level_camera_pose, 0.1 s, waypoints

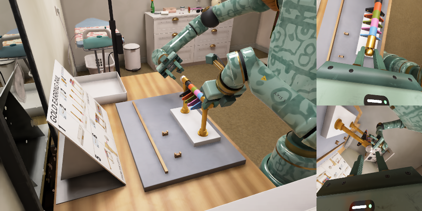R 69 376 899, 30 0 -95, 72 -65 23, 36. L 154 373 634, -18 81 56, 95 0 31, 24. Base. Camera 1387, -1 51 86, 100 2 0
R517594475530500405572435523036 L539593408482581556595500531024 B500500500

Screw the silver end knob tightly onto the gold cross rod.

R517594475530499405573436524036 L539593408482581556596500530015
